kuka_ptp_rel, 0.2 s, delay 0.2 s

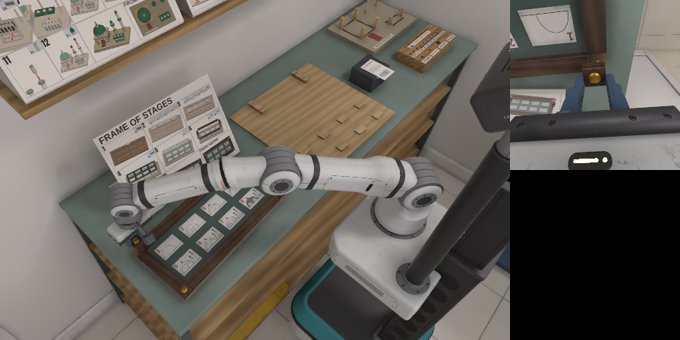R joints -52 68 37 -7 70 50, 557 597 82, 16 1 -99, -8 100 0, 31. Torso joints 490. Base. Camera -80 797 1129, 42 -46 -78, -72 -69 2

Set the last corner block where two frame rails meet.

PTP_REL {A1 -0.01, A2 0.04, A3 0.02, A4 0.00, A5 -0.06, A6 0.02}
GRIP(18.9)
